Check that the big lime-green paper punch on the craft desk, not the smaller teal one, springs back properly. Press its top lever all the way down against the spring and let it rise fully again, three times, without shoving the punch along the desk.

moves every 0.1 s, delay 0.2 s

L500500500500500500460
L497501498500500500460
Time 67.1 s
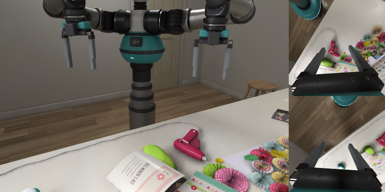C522 R447545420500600500595500469080e411494476 L553550410500600500595500470080e595500462

L492502494499501501460
L484505486497502501460
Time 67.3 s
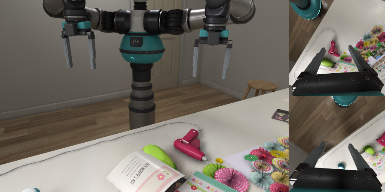C522 R447545420500600500595500469080e411494476 L553550410500600500595500470074e595500462

L474508478495503502460
L467511471494503502460
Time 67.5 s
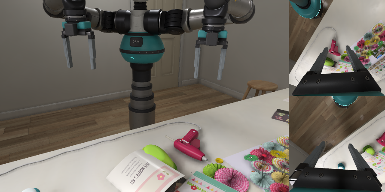C522 R447545420500600500595500469080e411494476 L550551408499600499595501469056e594500461

L463513468493503503460
L462516467493504503466
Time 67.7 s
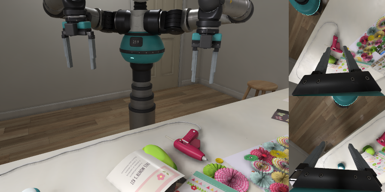C522 R447545420500600500595500469080e411494476 L544553402497600495594501467038e591500458

L462518468493504503500e473500479
L462521468492504503500
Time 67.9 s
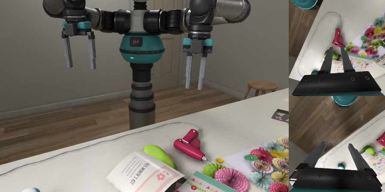C522 R447545420500600500595500469080e411494476 L536556395495599490594501465020e586499453

L463522468492504503500
L466525470493504503500
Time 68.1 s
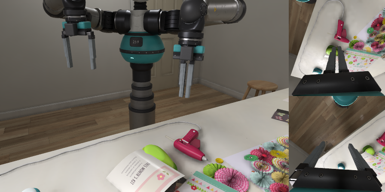C522 R447545420500600500595500469080e411494476 L528560389493599486592501462002e580499448

L467528472492504503500
L472528476493504503500
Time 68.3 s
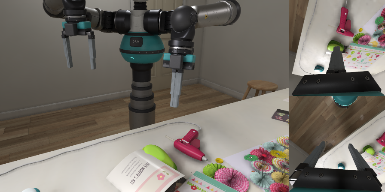C522 R447545420500600500595500469080e411494476 L518567380490597480591501458000e570502442

L477525480494503502500
L483521484495502502500
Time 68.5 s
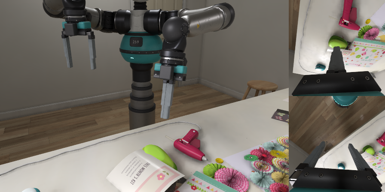C522 R447545420500600500595500469080e411494476 L513572376488596476590501456000e567504440

L487518488496502502500
L492512492497502501500
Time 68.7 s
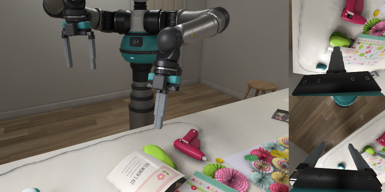C522 R447545420500600500595500469080e411494476 L507578372486595473589500454000e561509437

L496507496
L497504498
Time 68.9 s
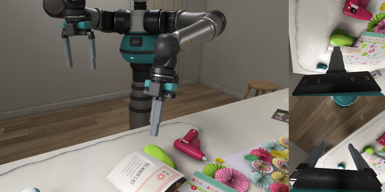C522 R447545420500600500595500469080e411494476 L506580370484594471588500453000e560510437

L499502499499500501500
hold
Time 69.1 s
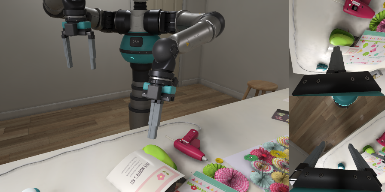C522 R447545420500600500595500469080e411494476 L505582370484594471588500452000e559511437

L501500500
hold
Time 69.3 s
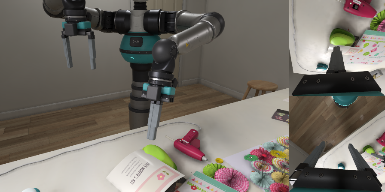C522 R447545420500600500595500469080e411494476 L505582369483594470588500452000e559512437

hold
L500502500
L500510499e497502499
L501518499e495504498
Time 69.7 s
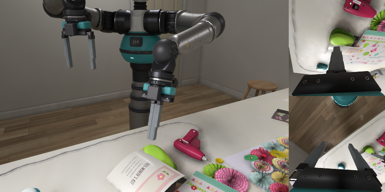C522 R447545420500600500595500469080e411494476 L505582369483594470588500452000e559512437

L501519499e495507498
L500517500
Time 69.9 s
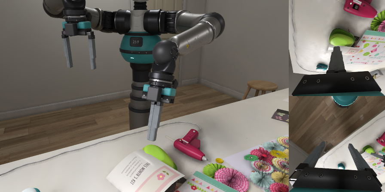C522 R447545420500600500595500469080e411494476 L505584369483594470588500452000e558512437

L499516501
L499515501
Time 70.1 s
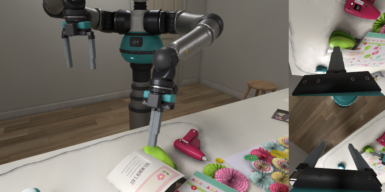C522 R447545420500600500595500469080e411494476 L505588369484594470588500452000e558513436

L500515502
L500517502
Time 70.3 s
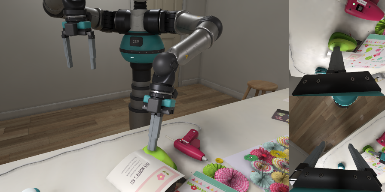C522 R447545421500600500595500469080e411494476 L505591369483594470588500452000e557516436

L500515502
L500515502501500499500
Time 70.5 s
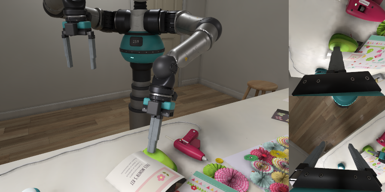C522 R447545421500600500595500469080e411494476 L505593369483594469588500452000e557516436

hold
hold
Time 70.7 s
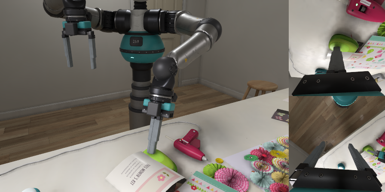C522 R447545421500600500595500469080e411494476 L505593369483593469588500453000e557517436

L501507501
L501499500
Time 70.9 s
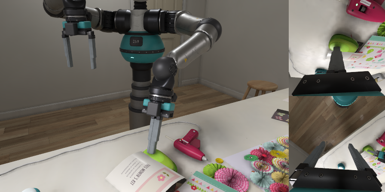C522 R447545421500600500595500469080e411494476 L505593369483593469588500453000e557517436

L501491499
L501487499
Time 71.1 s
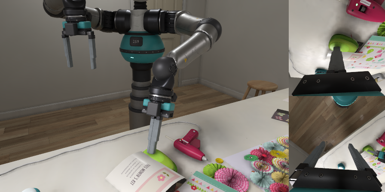C522 R447545421500600500595500469080e411494476 L505593369483594469588500452000e557516436

L500489500
L500489499
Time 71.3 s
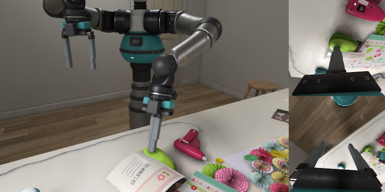C522 R447545421500600500595500469080e411494476 L505591369484594469588500452000e557515436

L500497500
L500505500
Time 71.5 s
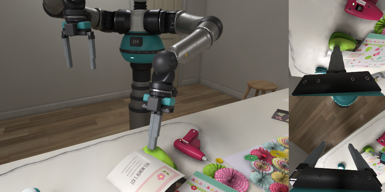C522 R447545420500600500595500469080e411494476 L505589369484594470588500452000e557514436

L500512500
L500515501
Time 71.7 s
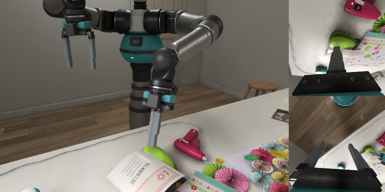C522 R447545420500600500595500469080e411494476 L505588369484594470588500452000e558514436

L500516502
L500518502
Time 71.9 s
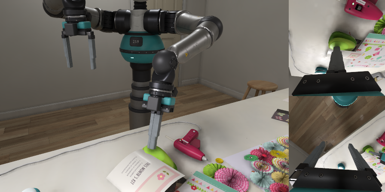C522 R447545420500600500595500469080e411494476 L505590369484594470588500452000e557515436

L500516502
L500513501
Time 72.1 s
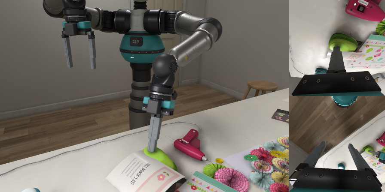C522 R447545421500600500595500469080e411494476 L505592369483594469588500453000e557516436

hold
L500512501
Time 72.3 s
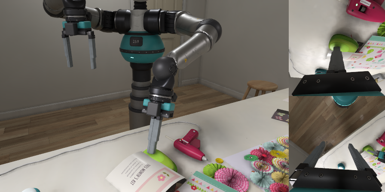C522 R447545421500600500595500469080e411494476 L505593369483594469588500453000e557517436

L501506501
L501499500e499495499
L501491499
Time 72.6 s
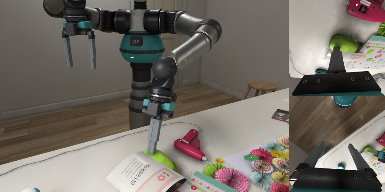C522 R447545421500600500595500469080e411494476 L505593369483594469588500453000e557517436

L501487499
L500489500
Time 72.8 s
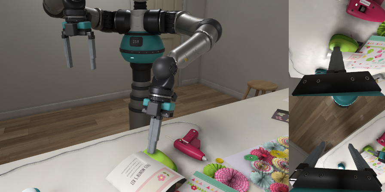C522 R447545420500600500595500469080e411494476 L505592369483594470588500452000e557516436

L500490499
L500497500
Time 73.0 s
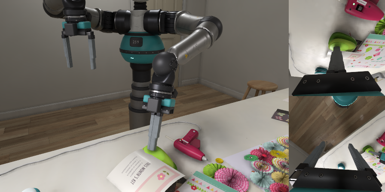C522 R447545420500600500595500469080e411494476 L505589369484594470588500452000e557514436

L500505500
L500512500
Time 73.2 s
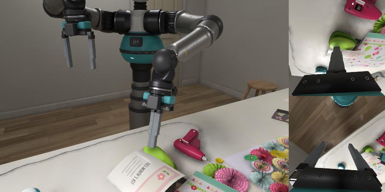C522 R447545420500600500595500469080e411494476 L505588369484594470588500452000e558514436

L500515501
L499516502
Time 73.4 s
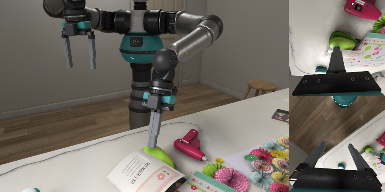C522 R447545420500600500595500469080e411494476 L505589369484594470588500452000e557514436

L500517502
L500516502
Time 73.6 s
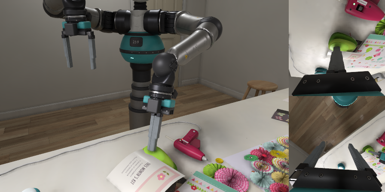C522 R447545420500600500595500469080e411494476 L505591369484594470588500453000e557516436

L500513501
hold
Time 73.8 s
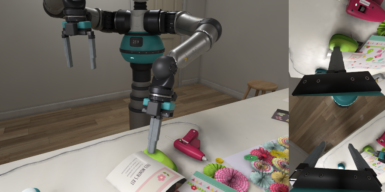C522 R447545421500600500595500469080e411494476 L505593369483594469588500452000e557517436

L500512501
L501506501
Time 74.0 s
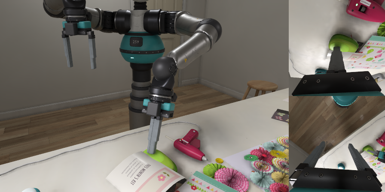C522 R447545421500600500595500469080e411494476 L505593369483594469588500453000e557517436

L501499500
L501491499
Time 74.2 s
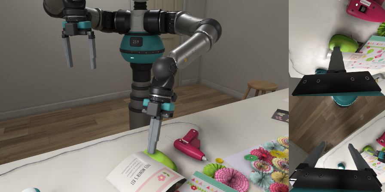C522 R447545421500600500595500469080e411494476 L505593369483594469588500453000e557517436

L501487499
L500489500
